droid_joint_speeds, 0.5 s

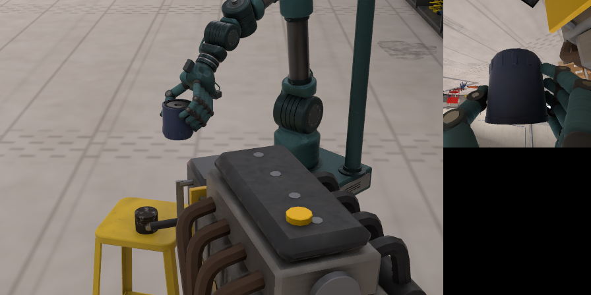R joints -8 1 114 0 19 -90, 583 79 1150, 71 10 -70, -15 99 0, 75, tips 0 -49 144, 35 39 146, 12 45 147, -12 44 147, -35 37 146. Camera 1616 1356 1803, -62 -67 -41, -73 68 0

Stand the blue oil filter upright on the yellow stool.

[0.34, 0.05, 0.34, -0.01, -0.38, 0.00, 0.53, 0.000, 0.000, 0.000, 0.000, 0.000, 0.000, 0.000, 0.000, 0.000, 0.000, 0.000, 0.000, 0.000, 0.000, 0.000]
